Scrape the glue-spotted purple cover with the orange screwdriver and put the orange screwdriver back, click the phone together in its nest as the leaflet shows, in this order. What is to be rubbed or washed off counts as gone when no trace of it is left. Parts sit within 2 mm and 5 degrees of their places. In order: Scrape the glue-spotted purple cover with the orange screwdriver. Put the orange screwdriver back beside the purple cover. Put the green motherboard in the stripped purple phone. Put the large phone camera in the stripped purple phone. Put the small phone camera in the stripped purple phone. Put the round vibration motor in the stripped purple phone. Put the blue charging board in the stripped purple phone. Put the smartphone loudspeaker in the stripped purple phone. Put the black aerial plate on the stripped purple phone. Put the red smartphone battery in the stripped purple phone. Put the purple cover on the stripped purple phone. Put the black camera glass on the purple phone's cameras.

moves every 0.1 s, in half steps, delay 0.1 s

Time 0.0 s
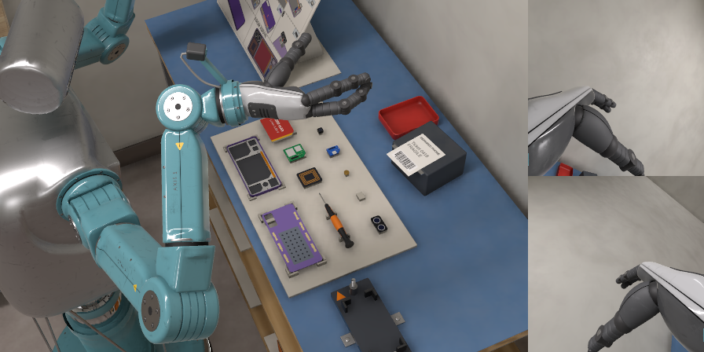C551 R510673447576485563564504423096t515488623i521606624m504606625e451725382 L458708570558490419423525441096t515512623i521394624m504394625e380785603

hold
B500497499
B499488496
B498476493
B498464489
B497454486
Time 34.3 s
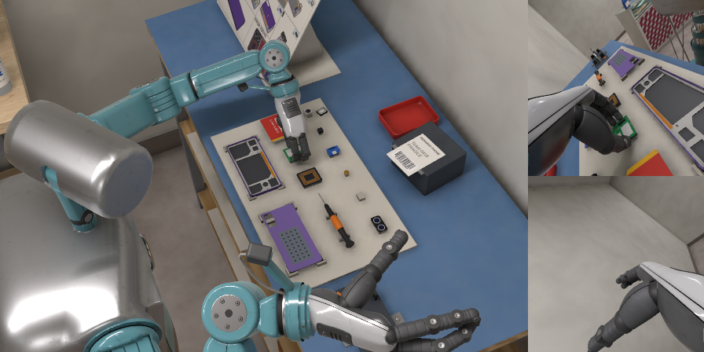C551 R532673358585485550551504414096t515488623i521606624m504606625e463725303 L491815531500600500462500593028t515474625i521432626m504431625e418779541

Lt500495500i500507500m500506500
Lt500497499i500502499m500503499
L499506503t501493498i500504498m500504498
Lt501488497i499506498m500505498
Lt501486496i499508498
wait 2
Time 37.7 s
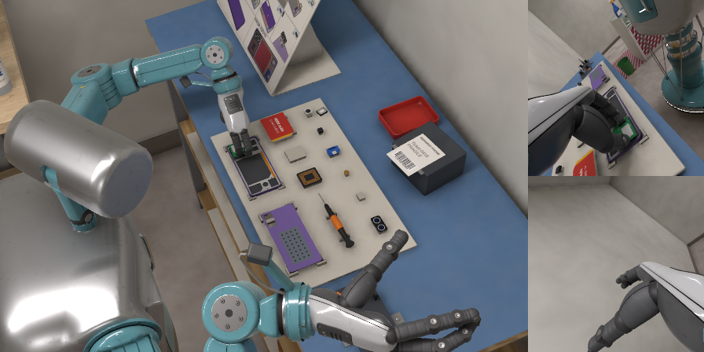C551 R532673358585485550551504414096t515488623i521606624m504606625e463725303 L459815536500600499462501592024t514473625i521436626m503433626e384775550

L500506500
L500506500
L500506500
L500504500
L500504500
hold
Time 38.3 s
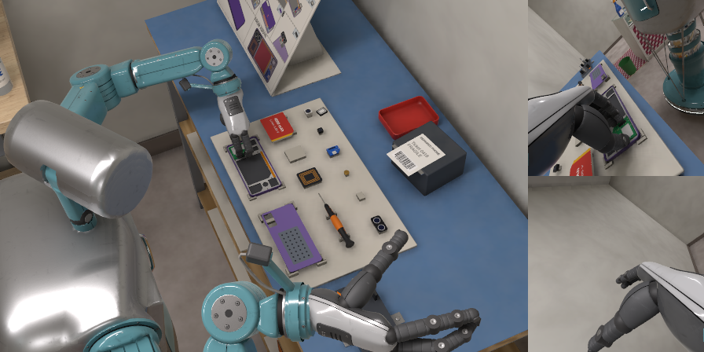C551 R532673358585485550551504414096t515488623i521606624m504606625e463725303 L459816535500600498461502592024t514473625i521436626m504432626e384776550

hold
L500500500
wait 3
Lt502487497
L500502500t502492498i500504498m501504498
Lt501498499i500499499m501501499
Lt501501500i500497500m500500499
Lt501501500
L500502500
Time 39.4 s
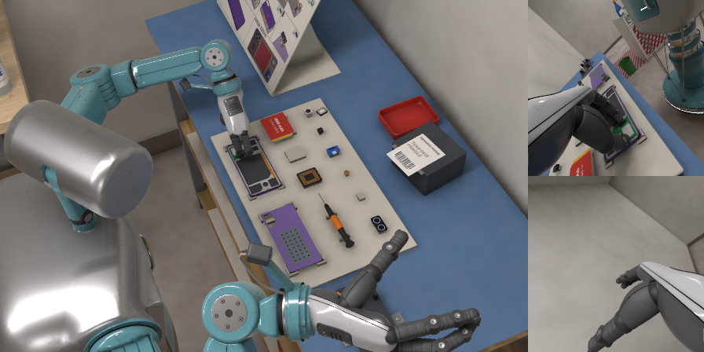C551 R532673358585485550551504414096t515488623i521606624m504606625e463725303 L459816535500600498461502592024t514473624i521435625m504432626e384776550

hold
L498500501
L498496501t502501500
L500490500
L500486500t500501500
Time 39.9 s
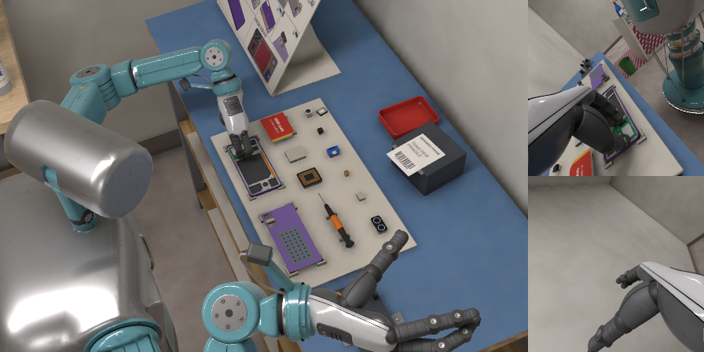C551 R532673358585485550551504414096t515488623i521606624m504606625e463725303 L459815536500600498461502592026t516474624i521433626m504432625e384775550

L500486500t499500500
L500490500
hold
hold
hold
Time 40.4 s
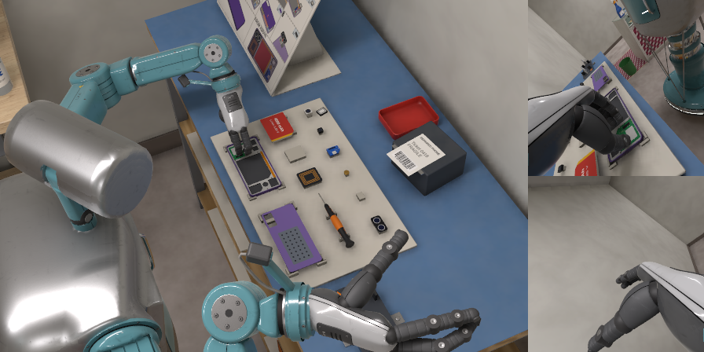C551 R532673358585485550551504414096t515488623i521606624m504606625e463725303 L459813535500600498461502592027t515474624i521433626m504432625e384775550

Li500499500
Lt500507502i500491502m500506496
Lt500520502i498477502m501520480
Lt500531500i495468499m502524463
Lt500530497i495472496m502515459
Lt500520496m501504471
hold
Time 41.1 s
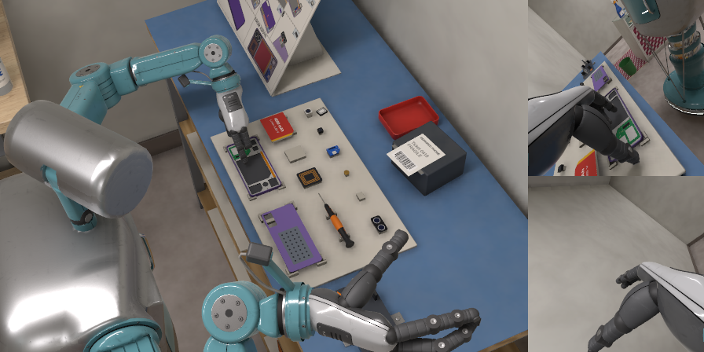C551 R532673358585485550551504414096t515488623i521606624m504606625e463725303 L459813535500600498461502592064t515506625i516398625m506457583e384775550

Lm500500495
hold
hold
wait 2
L506498505500492500500t500496501i499502500
L514496510500484500500t500488502i499507501
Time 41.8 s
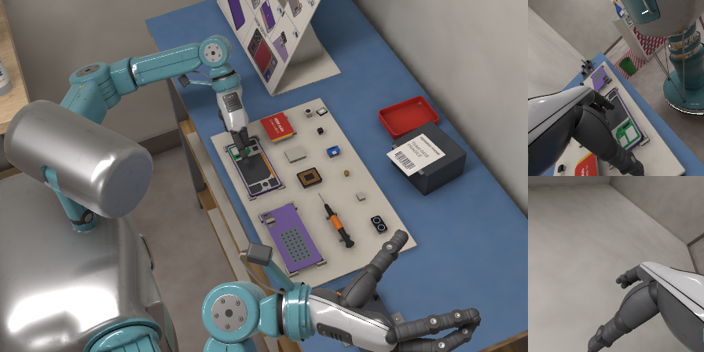C551 R532673358585485550551504414096t515488623i521606624m504606625e463725303 L459813535500600498461502592071t515512623i516396624m506457574e384775550

L522496514500472500500t501485501i500512501
L530494518500460500500t500485496i500508500
L537494525502452499500t500488490i500505498
L546494531502446499500t500488483i500506490
L557496536500440500500t500491486i500510484
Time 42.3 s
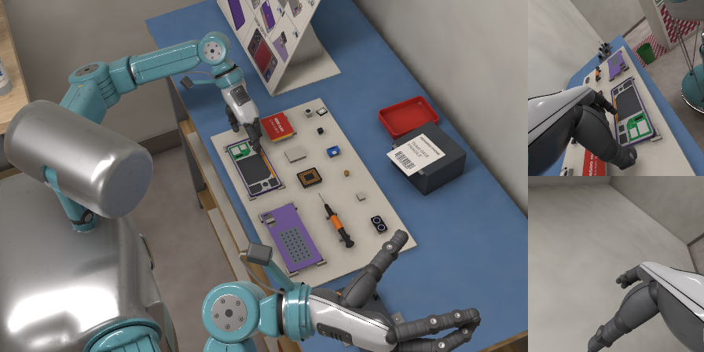C551 R532673358585485550551504414096t515488623i521606624m504606625e463725303 L467812541500600499432501574042t516491618i515411625m506457574e384774550

L563498539500436500500t501489492i501510484
L567500544502432499500t501489497i501510490
L570500544503430501500t501489499i501510497
L570502544502432499500i501510499
L566504542502436499500i501505500
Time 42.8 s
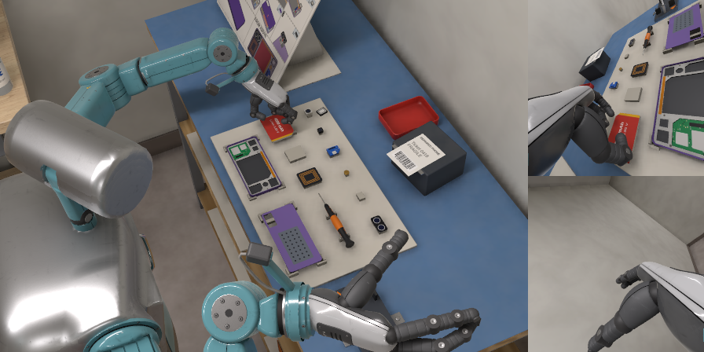C551 R532673358585485550551504414096t515488623i521606624m504606625e463725303 L482811551500600499404500528019t517476607i516427608m506457574e391776549

L559506539502442499500t500501500i500501500
L552508532503448501500t500504499i501503499m500500499
L543512526503454501500t500503500i500502500m501500500
L535512522502462499500t500501500i500501500
L524510517502472499500t500498500i500501500m500500499
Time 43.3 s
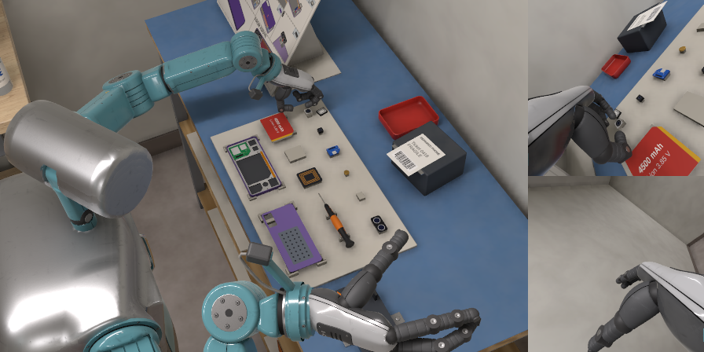C551 R532673358585485550551504414096t515488623i521606624m504606625e463725303 L498813561500600500403500474015t517475606i518434607m506457574e405779545

L517508510501482502500i500501500m499500500
L509504506t500499500
Lt500497499i500503499m500500499
Lt501500500i500501500m500500501
Lt500498499i500503499m500500499
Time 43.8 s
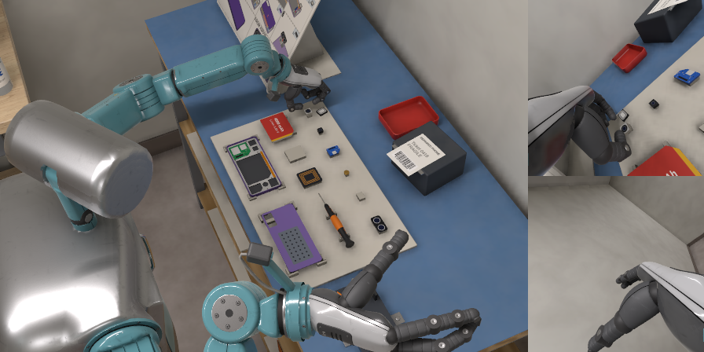C551 R532673358585485550551504414096t515488623i521606624m504606625e463725303 L501814563500600500407500463011t517472606i518435607m506457574e408780544

Lt501500501i500499501m500500501
Lt500500501
hold
L501502497
hold
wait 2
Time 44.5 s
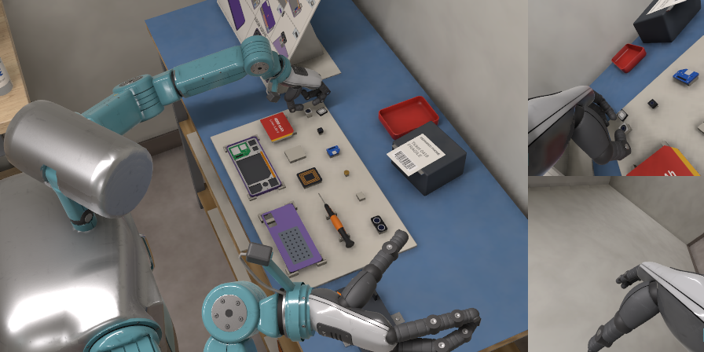C551 R532673358585485550551504414096t515488623i521606624m504606625e463725303 L501815563500600500407500464011t517472606i518434608m506457574e408780544

L500506500
L500512500
L500518500
L500518500
L500514500
L500508500
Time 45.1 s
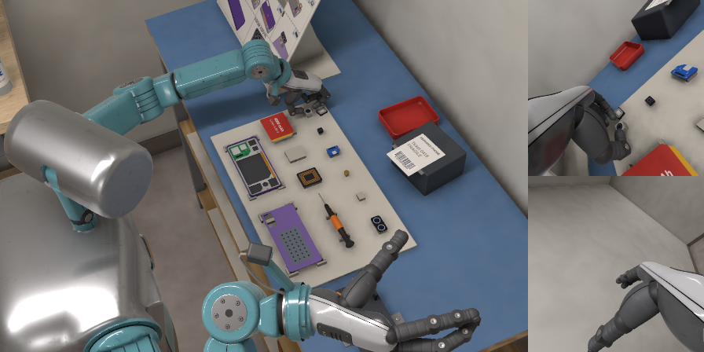C551 R532673358585485550551504414096t515488623i521606624m504606625e463725303 L501818563500600500407500464011t517472606i518434608m506457574e408781544

L500504500
hold
Lt500497500i500503500
Lt500495500i500505500
Li500505500
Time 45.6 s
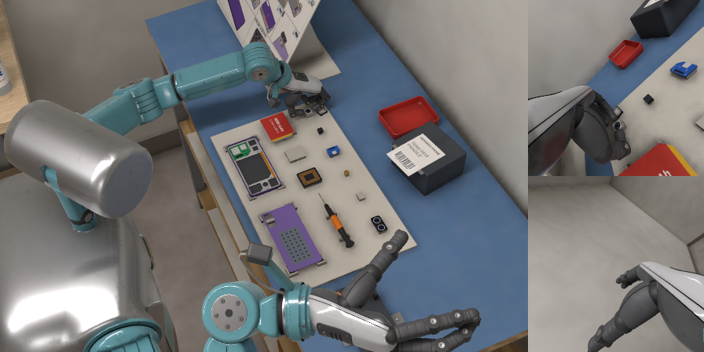C551 R532673358585485550551504414096t515488623i521606624m504606625e463725303 L501819563500600500407500464008t517470607i518437608m506457574e408782544

Li501506500
Lt500498500i501506500
Lt500502500i500501499
Lt500500499i500502498m500500499
Lm500500497
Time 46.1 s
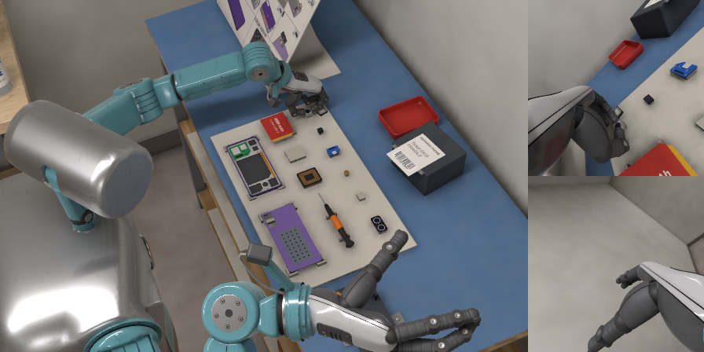C551 R532673358585485550551504414096t515488623i521606624m504606625e463725303 L501819563500600500407500464005t517468607i518441608m506457574e408782544

Lt500498499i500503499
Lm500500497
Lm500500497
hold
hold
